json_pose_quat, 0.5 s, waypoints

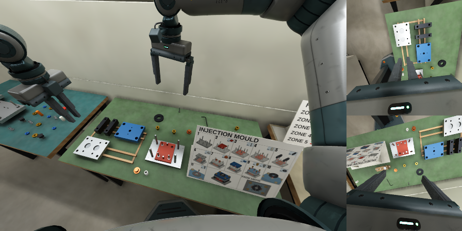R 549 -38 1269, 0 0 -100, 64 77 0, 128. L 476 359 1198, 0 0 -100, 94 -33 0, 17. Base. Camera 135 -6 1543, 67 -7 -74, -10 -100 0
{"right": {"position": [0.549, -0.038, 1.269], "rotation": [0.001, -0.338, -0.941, 0.000], "gripper": 0.128}, "left": {"position": [0.476, 0.359, 1.198], "rotation": [0.001, 0.816, 0.578, 0.001], "gripper": 0.017}, "base": [0.000, 0.000, 0.000]}

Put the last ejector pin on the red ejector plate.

{"right": {"position": [0.549, -0.040, 1.279], "rotation": [-0.003, -0.338, -0.941, 0.000], "gripper": 0.088}, "left": {"rotation": [0.000, 0.816, 0.578, 0.002]}}
